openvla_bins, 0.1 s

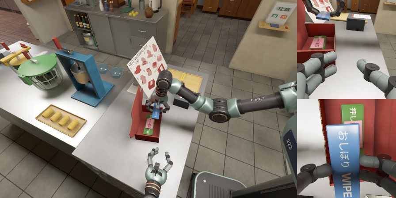R 44 71 818, -13 68 72, -98 -20 2, 36, tips 0 -28 129, 12 25 130, -12 25 130. L 62 261 668, 27 -49 82, 96 22 -19, 30, tips 0 25 146, 12 -23 146, -12 -22 147. Base. Camera 796, -1 -65 -76

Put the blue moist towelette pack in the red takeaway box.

122 139 129 127 135 120 42 128 128 128 128 128 128 128 128 128 128 128 128 128 128 128 61 128 128 128 128 128 128 128 128 128 128 128 128
